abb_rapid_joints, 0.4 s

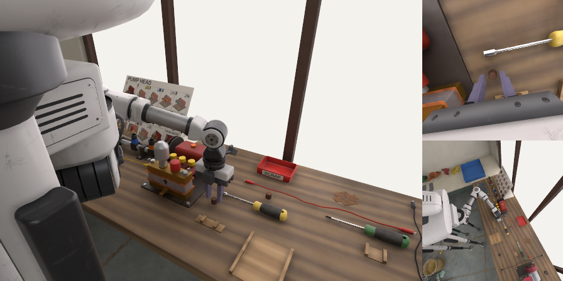R joints -56 92 106 129 99 77 108, 603 -44 31, 1 1 -100, -3 -100 -1, 31. Torso joints 658. Base. Camera 51 -349 567, 77 44 -47, 49 -87 0
MoveAbsJ [-55.9,92.1,105.5,128.9,98.8,77.0,107.8], vmax, fine, tool0;
g_MoveTo 30.8;
Set_torso [657.9];
Set_base [0.0,0.0,0.0];

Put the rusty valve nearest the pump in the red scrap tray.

MoveAbsJ [-55.8,91.7,106.3,128.7,99.6,76.6,107.7], vmax, fine, tool0;
g_MoveTo 9.8;
Set_base [0.0,-0.1,0.0];
